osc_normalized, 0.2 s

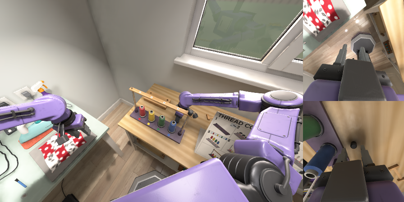R 430 -335 58, 0 0 -100, 56 -83 0, 44. L 420 228 225, 0 0 -100, -9 -100 0, 40. Base. Camera 124 -24 697, 62 -20 -76, -31 -95 0

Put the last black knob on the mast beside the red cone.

[0.001, 0.000, -0.105, 0.000, 0.000, 0.000, 0.07, 0.000, 0.000, 0.000, 0.000, 0.000, 0.000, 0.15, 0.000, 0.000, 0.000]
